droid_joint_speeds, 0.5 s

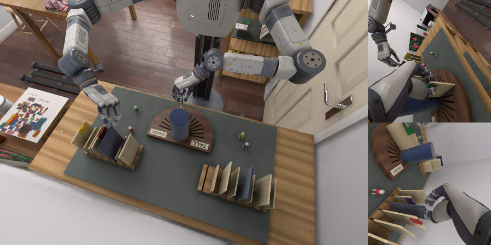R joints 82 51 -80 80 113 -45 -86, 694 -227 1087, 62 6 -78, -1 100 6, 16, tips 15 32 125, 23 62 126, 7 62 125, -10 40 67, -21 39 60. L joints 77 36 -89 122 50 -53 10, 474 -11 1008, 38 1 -93, -19 98 -6, 15, tips 15 -32 125, 24 -62 126, 6 -62 126, -10 -41 62, -22 -40 56. Torso joints 756. Base. Camera 910 128 1678, -43 -13 -89, -27 96 -1

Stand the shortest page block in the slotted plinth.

[0.00, 0.00, 0.00, 0.00, 0.00, 0.00, 0.00, 0.84, 0.000, 0.000, 0.000, 0.000, 0.000, 0.000, 0.000, 0.000, 0.000, 0.000, 0.000, 0.000, 0.000, 0.000, 0.000, 0.15, 0.07, 0.09, 0.09, 0.24, -0.08, -0.08, 0.84, 0.000, 0.000, 0.000, 0.000, -0.002, 0.000, 0.000, 0.000, 0.000, 0.000, 0.003, 0.006, 0.000, 0.002, 0.005, 0.000, 0.000, 0.000, 0.000]
